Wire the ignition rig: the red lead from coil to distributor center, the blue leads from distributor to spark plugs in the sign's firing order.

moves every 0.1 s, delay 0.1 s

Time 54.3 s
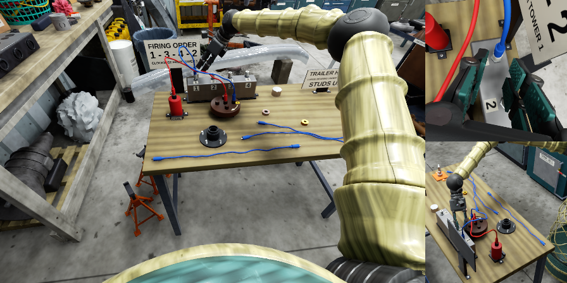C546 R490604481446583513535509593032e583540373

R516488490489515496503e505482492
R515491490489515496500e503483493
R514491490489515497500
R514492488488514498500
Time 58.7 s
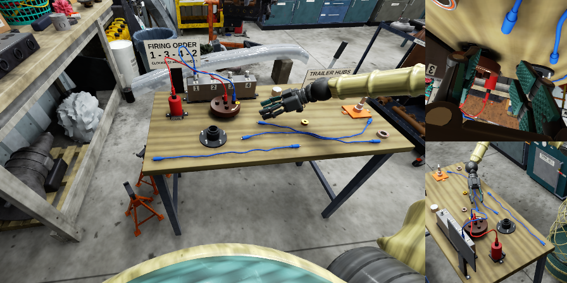C546 R558633429421557523473501404052e652538324

hold
hold
hold
R500506500500499500492
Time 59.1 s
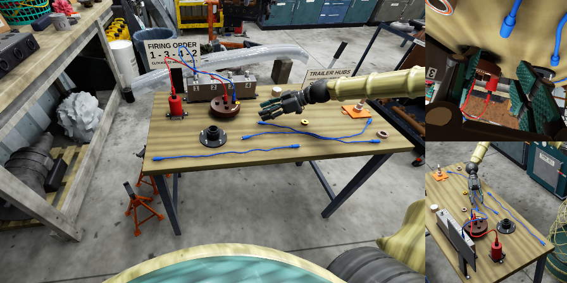C546 R558633429421557523472500404052e652539325

R500513499500498500483
R500518499500497500500
R500519500500497500500
R500518500
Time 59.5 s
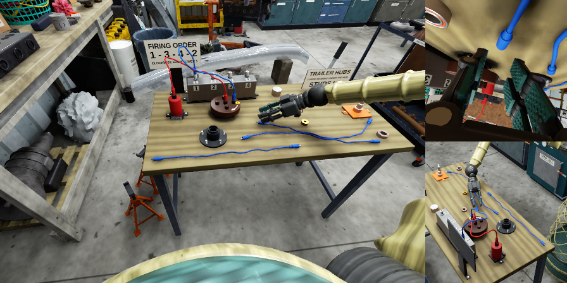C546 R558638429421557521475500403035e652542327

R500514500
R500509499
R499506499
hold
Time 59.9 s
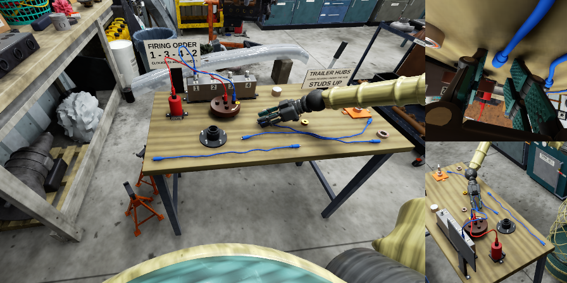C546 R558645429420557519476500403035e651545330

hold
R499502500499500500465
hold
hold
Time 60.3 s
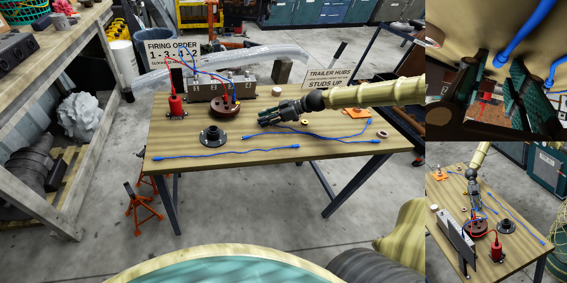C546 R559645429420557520476500403032e651545330

R499502498
hold
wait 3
R498492497501499497500
R496481497502498494500
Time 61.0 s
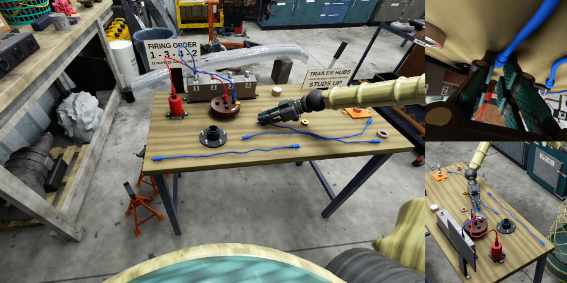C546 R559645429420557520476500403015e651546330

R492468497505497490500e490463496
R489463496508495486500
R488465495510495484500
R488470495510496484500
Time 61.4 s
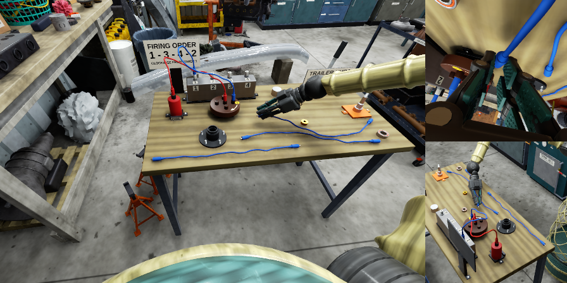C546 R555632428429567522483513402015e646531327

R488473495511497484500
R489474495512497484500
R490475496512497484500
R489475498511497485500
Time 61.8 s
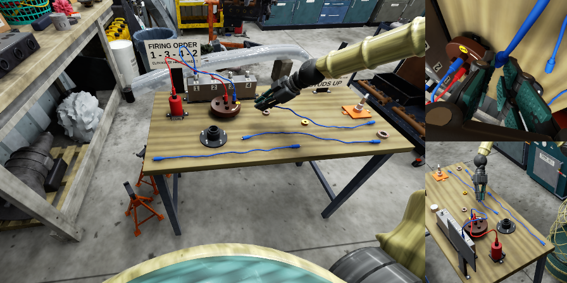C546 R551621426446578532493533406015e634506326

R485472500511496485500
R483469501511494485500
R482466504511491486500
R482466508509489488500
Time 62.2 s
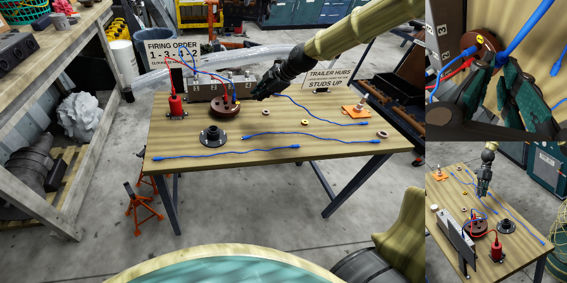C546 R545608426461582542509548413015e612484323

R483468512507486489500e479484495
R482470515506485490500
R482471518507485491500
R482473520508485491500
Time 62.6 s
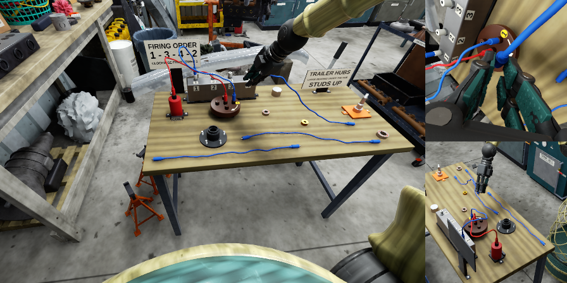C546 R538596430465583543531554422015e601476320

R482476523510486491500
R482479526511487492500
R482482528512487492500
R483485530512487493500
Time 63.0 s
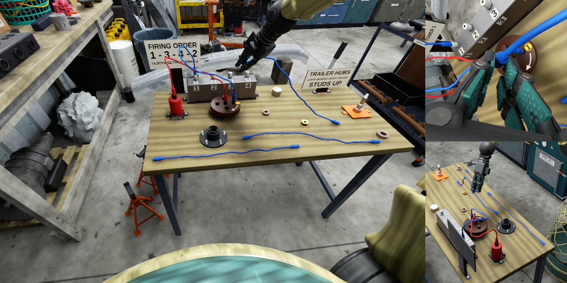C546 R529585442467581548556558441015e596475323

R481490531511487492500
R480494531509486490500e489513521
R480498529507486488500
R481501526505486488500
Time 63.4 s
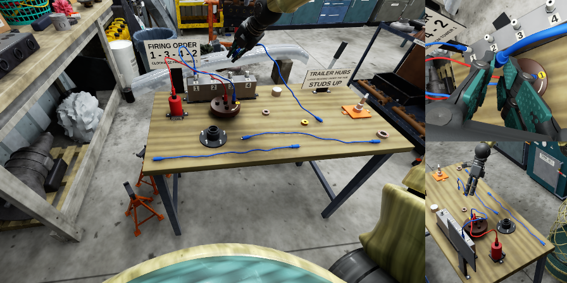C546 R522581454467578553572557461015e591479330

R482503523503487487500
R483506522503487486500
R483507521503487485500
R483508519503488485500
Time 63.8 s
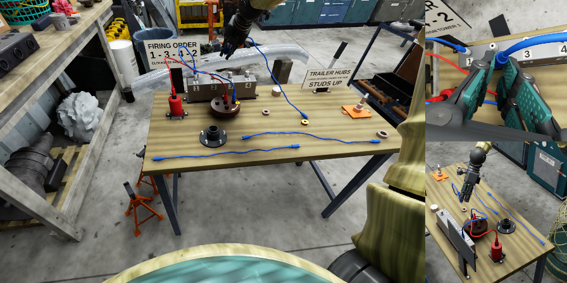C546 R514583466473582550590540483015e583485340

R484508519504488486500
R485509518505488486500
R486511518505488486500e475511515
R485513518506488487500e476513516
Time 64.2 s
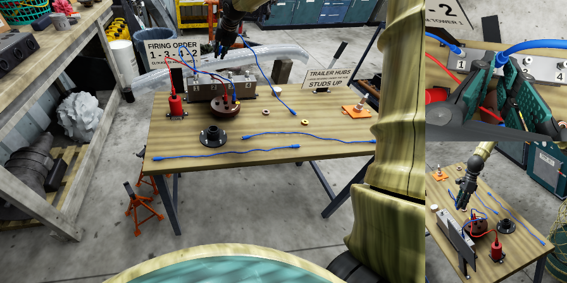C546 R507587474482584551598520502015e571489348

R486520517506488488500
R489526515506489489500
R493525510504493493500
R497520504502497497500
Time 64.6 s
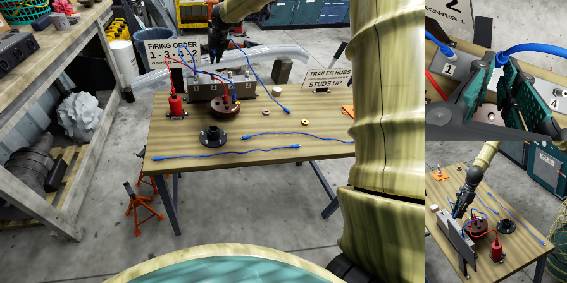C546 R502596482488583555598502520015e561495354

R500510501
hold
hold
hold
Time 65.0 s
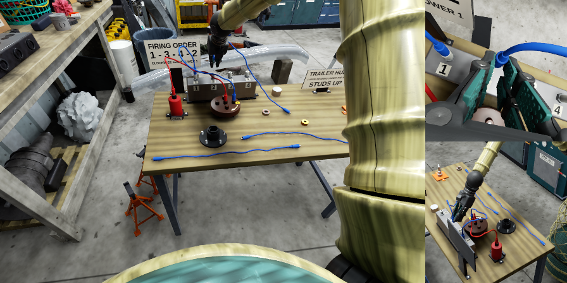C546 R502600483488582555598500521015e558497356

hold
hold
hold
hold
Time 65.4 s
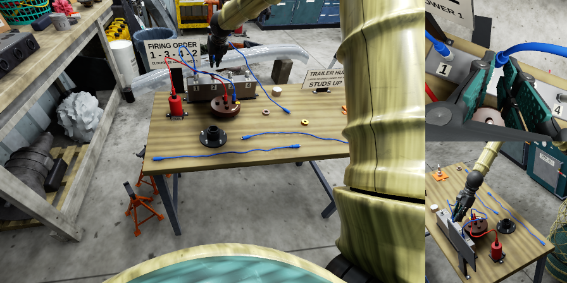C546 R502600483488582555598500521015e558497356

R499506499
R499512498
R499517498
R499518498
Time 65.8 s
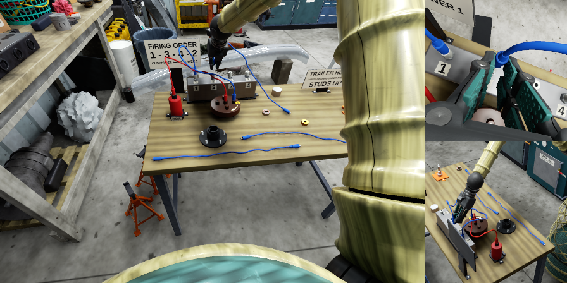C546 R501604482488582555598500521015e557498357

R499517498
R499515499
R499512500
R500511500500500499500e499506504
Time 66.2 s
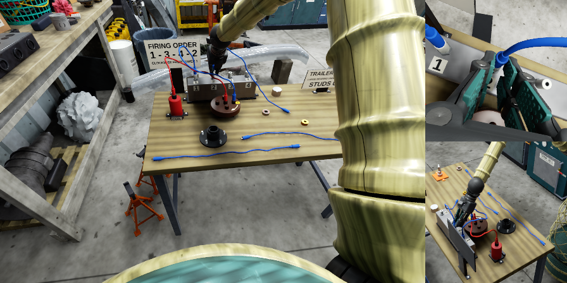C546 R501611482488582555598500521015e554500359

R500512499498500499500e502508506
R500517500e503512508
R500521500496500499500e504514509
R500524500495500498500e504516510
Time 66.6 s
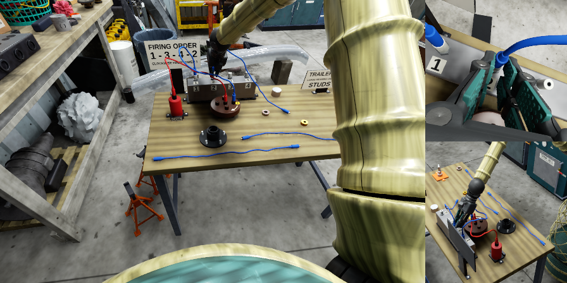C546 R501613483488582556598500520015e553501360

Re504511507
R500515500e504510506
R500507500497499500500e502503502
R500499500499499500500e501497498
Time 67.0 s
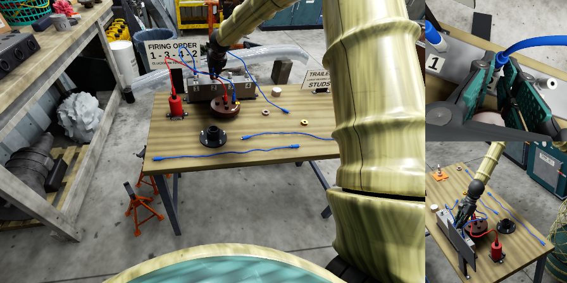C546 R501614482489582556598500521015e553503361

R500497500500500500500e502498498
hold
hold
hold
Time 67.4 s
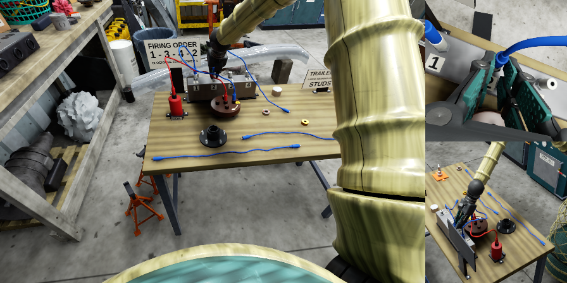C546 R501614482488583555598500521015e554502359

R499497500501500500513
hold
hold
hold
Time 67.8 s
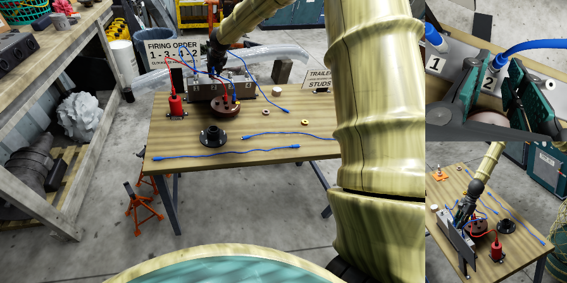C546 R501613482488582556598500521028e554501359

R501496496499500500500
R502488491498500499500
R507478485496498498505
R515470480491497496500
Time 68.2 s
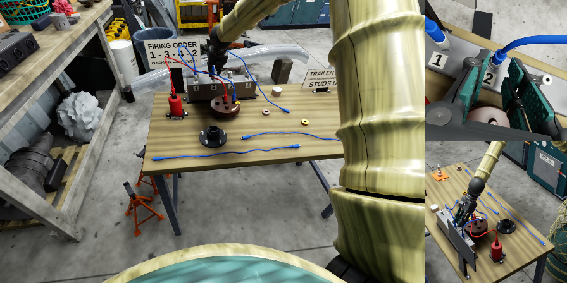C546 R502611480489583555598500521028e555500358

R526471480487496494509
R533476484484494494500
R536483487483494493504
R537486490483494492500e524512504
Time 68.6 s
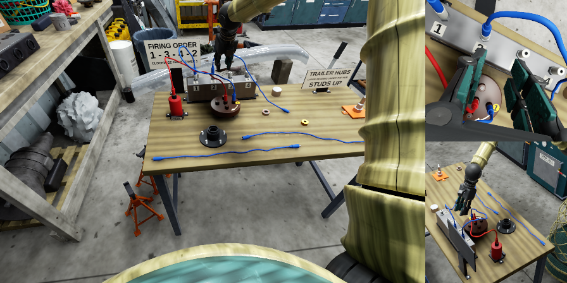C546 R513598472493593536596496529040e570497355

R537488490483494491504e516513506
R539490491483494491500
R540494492483495491503
R539498492482495491500
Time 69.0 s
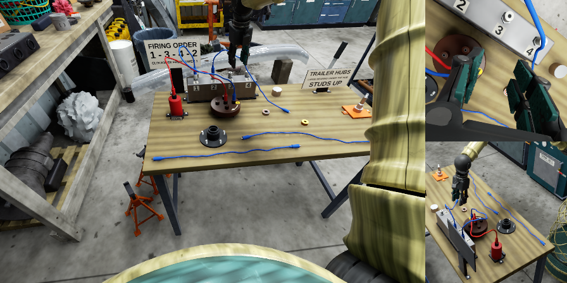C546 R528594468501599516592493538045e578501356

R538502492483495490500
R539507492483495490500
R539511491483495491503
R540516491483495491500e496524516
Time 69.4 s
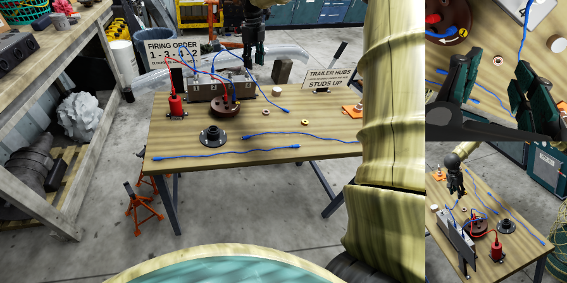C546 R547595464516598489588491548050e576507360

R540520492483494490500e495527517
R539525492483494490500
R538528492483494490500
R539531491483494490500
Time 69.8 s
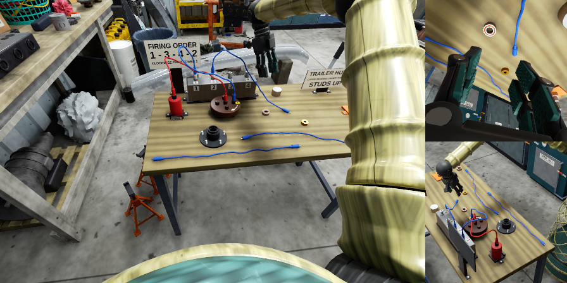C546 R564604461530590467582493557051e575518367

R539533491483494490500
R539535492484494490500
R536536492485494490500
R533538491486495490500e495540512
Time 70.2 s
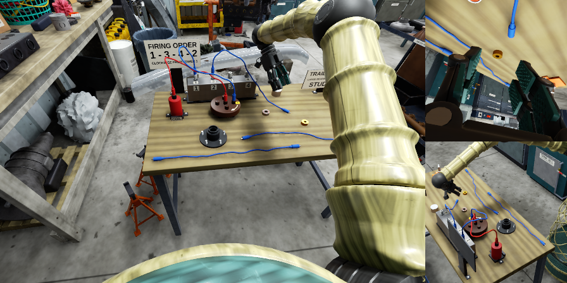C546 R581619457545574450576497565051e571533373

R526536491489496492500
R515530492493497495500
R506517495497498498500
R501506497499499499500
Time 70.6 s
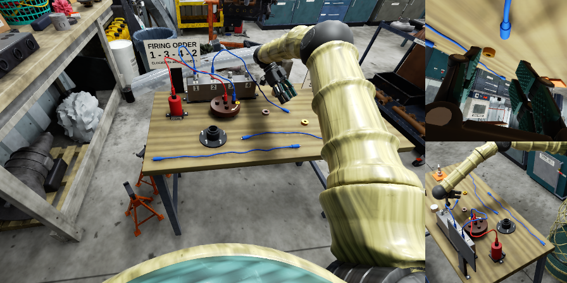C546 R590633454554562443572500569051e569547377

hold
hold
hold
R500503499500496500495
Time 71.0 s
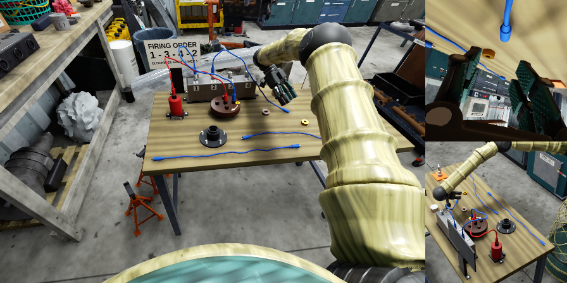C546 R591634454555561443572500569051e569548378

R501509498500491500484
R501515497500487500500
R501519497500486500500
R500519498500490500500
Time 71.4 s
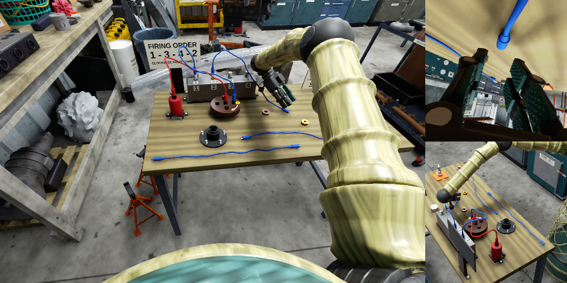C546 R591639453562561451561500579035e569545377

R500516499501495500500
R500512499
R500507499
hold
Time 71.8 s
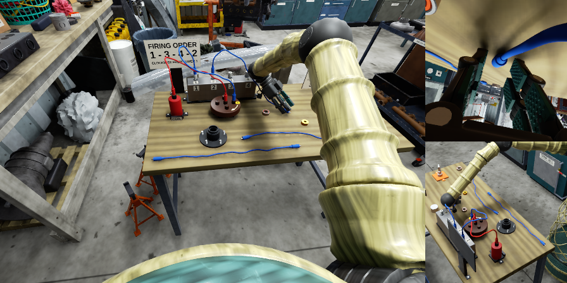C546 R591646453566561456556500583035e568545377

hold
R500501500500500500465
hold
hold
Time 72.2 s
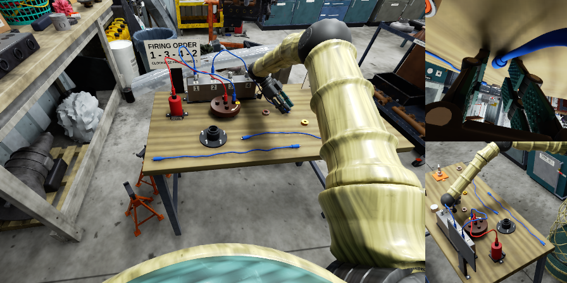C546 R591646453566561456555500583020e568546378

hold
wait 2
R496492500500499502500e506494498
R490482500500498504500
R483473501501495509500
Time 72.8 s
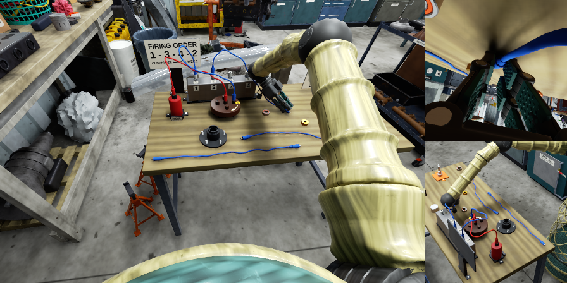C546 R591645453565562457555501584015e569545377

R476471503501493513500
R476477505502493516500
R479488506501493517500
R481494506500493518500
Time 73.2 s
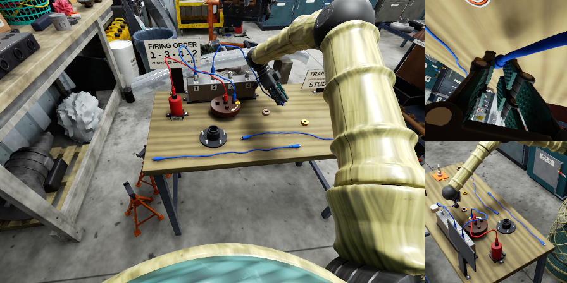C546 R582634454557574464546508588015e574533374

R480496506500493519500
R480495506501493519500e524498494
R480496505501493518500e524502495
R482496505500493518500
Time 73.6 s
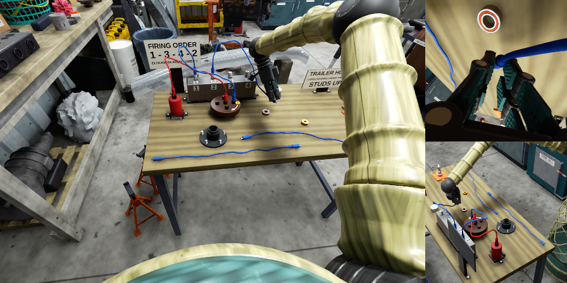C546 R573632457539587470532518593015e582531370

R483496504500493518500
R484495503500492518500
R485494501500491518500
R485493501500491518500
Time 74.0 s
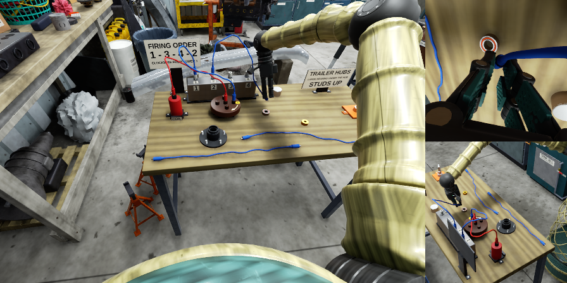C546 R566630459518595473516524596015e590532368

R484492500501491517500
R482490501501491517500
R477487501502490516500
R470484503502489516500
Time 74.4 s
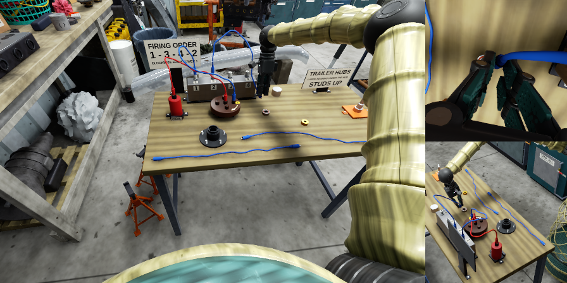C546 R559626460497597475495525597015e598534366

R463481504502489516500
R458478505503489515500e499507503
R454476506504488515500
R452475506504488515500
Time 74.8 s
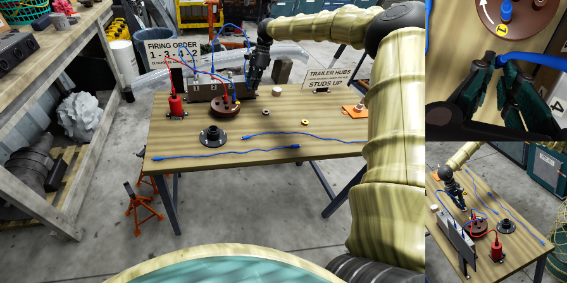C546 R543618461479595476474518595015e599536366

R452480506503488515500
R456492504502489515500
R464505503501490514500
R478515501501493510500
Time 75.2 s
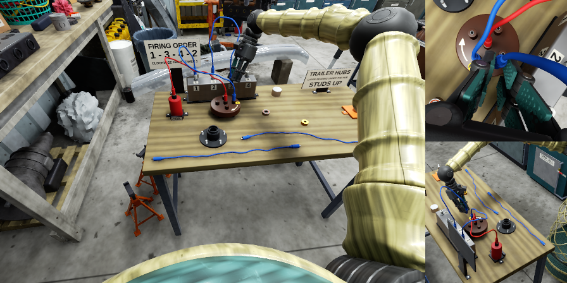C546 R526610464464590476456507590015e593540370

R491518499501497505500
R498510498
R500502498500500501500
hold
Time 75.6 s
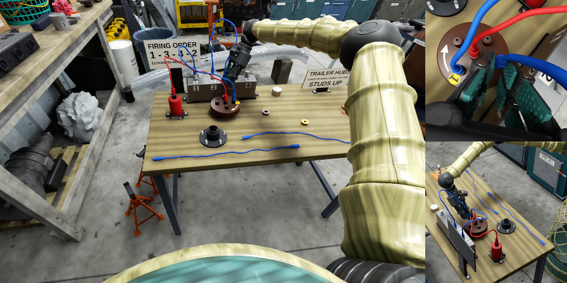C546 R517617464456586474448500586015e592545372

hold
hold
hold
R500505499
R501511498
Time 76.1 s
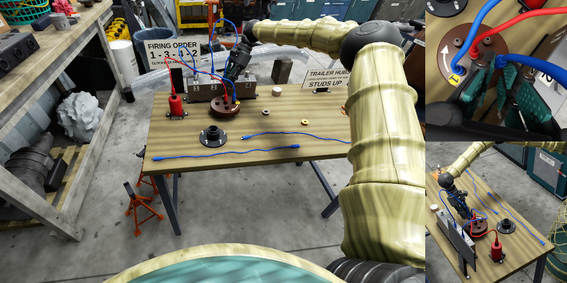C546 R518617464455585474448499586015e592545372

R501516498
R501517498
R501515498
R500513499e502508501
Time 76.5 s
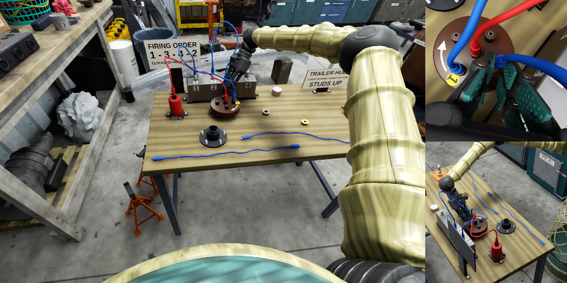C546 R518623463455585473448500586015e593548372

R500511500501500499500e501508502
R500511500
R500514499501500498500
R499519499501500497500
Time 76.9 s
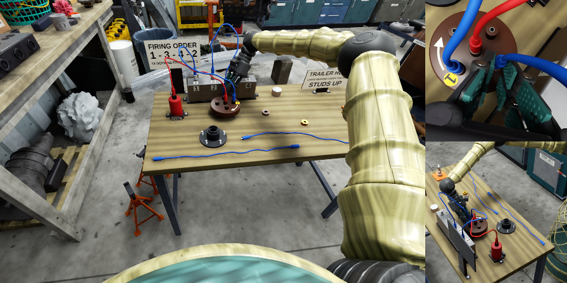C546 R518627464455585474448499585015e593551373

R499522499501500496500
R498522499501500496500
R499517499
R499516499
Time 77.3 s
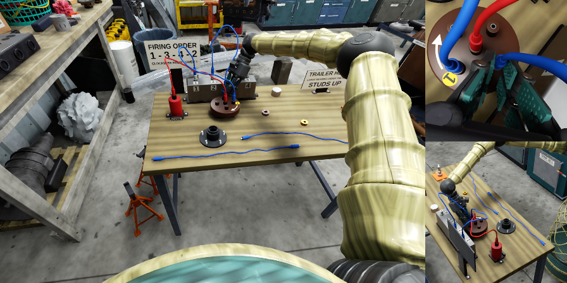C546 R518629464456586475448499586015e593551374

R499508500499500499500
R499501500498500500500
R499499500499500500500
hold
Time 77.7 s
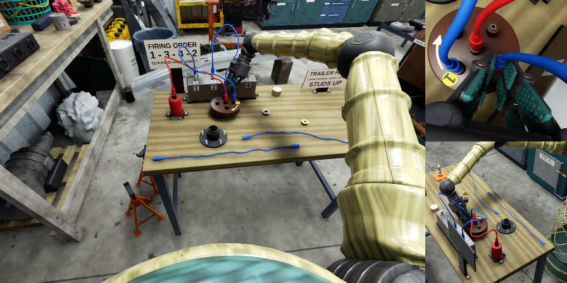C546 R519629463456586473448500585015e593551373

hold
R499498500500500500513
hold
R499499499
R499500499
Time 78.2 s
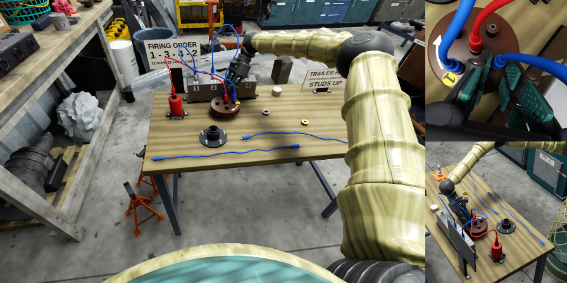C546 R518628464456586473448500585027e593551373

R502495501499501500500
R506487504498503499500
R512479504497507496504
R516476503495511493500
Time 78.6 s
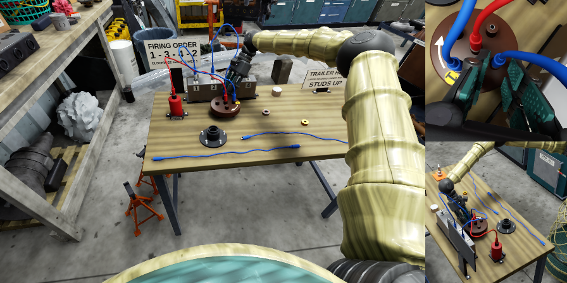C546 R520626464456585473450501586028e593550373

R518478501494514492503
R516485497494515491500
R515490495494516490500
R514493494494516490500
